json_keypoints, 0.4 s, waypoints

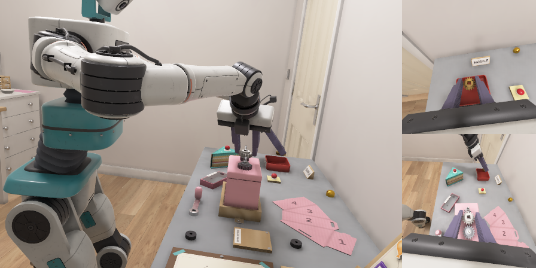R 516 -138 166, 23 60 -76, 93 -37 0, 37. L 740 200 72, 63 -11 -77, -19 -98 -1, 37. Base. Camera 326 -923 396, 7 97 -24, 100 -5 8
{"right": {"points": [487.5, -210.1, 257.8, 489.1, -127.5, 166.2, 542.3, -148.6, 166.0]}, "left": {"points": [664.2, 214.1, 163.9, 734.9, 172.3, 71.7, 745.5, 228.7, 72.2]}, "base": [0.0, 0.0, 0.000]}

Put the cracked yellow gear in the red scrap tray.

{"right": {"points": [487.3, -210.8, 247.1, 506.1, -135.1, 155.4, 524.7, -142.5, 155.3]}, "left": {"points": [663.1, 214.2, 130.2, 737.1, 190.9, 38.1, 740.8, 210.5, 38.3]}, "base": [0.0, -0.1, 0.000]}
